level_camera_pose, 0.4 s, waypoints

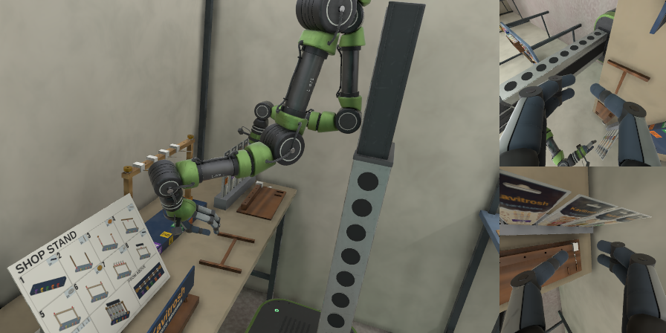R 69 554 1656, -6 76 64, 23 -62 75, 43, tips 0 -30 145, 12 29 147, -12 29 146. L -56 578 971, 75 61 26, -66 66 35, 22, tips 0 20 145, 12 -19 147, -12 -19 146. Base. Camera 794, 4 36 93, 99 -10 0
R517638664494576564523438575043t500500500i500500500m500500500 L486644493575561526434566535022t500500500i500500500m500500500 B500500500

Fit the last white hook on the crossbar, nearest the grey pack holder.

R524648670509586549563457564042t500501500m500499500
